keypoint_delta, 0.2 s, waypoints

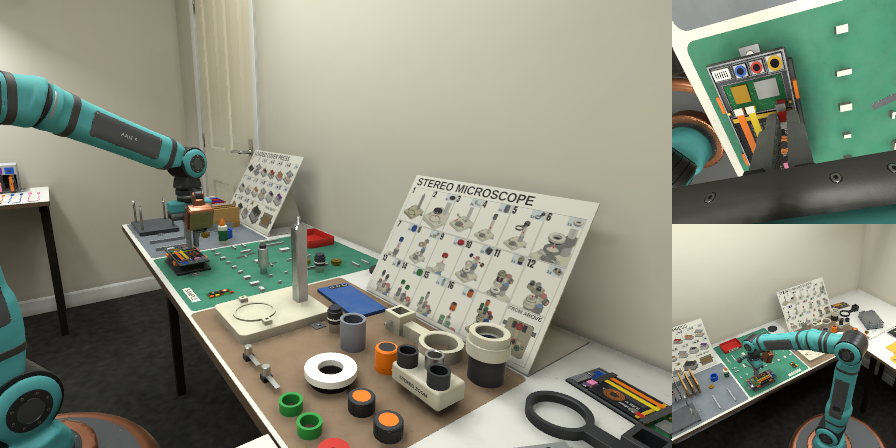R -402 343 1146, -1 100 0, 83 1 56, 8. Base. Camera 1182, 0 24 97, 100 0 0

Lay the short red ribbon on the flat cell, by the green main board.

R500508500503500503496500498 B500500500
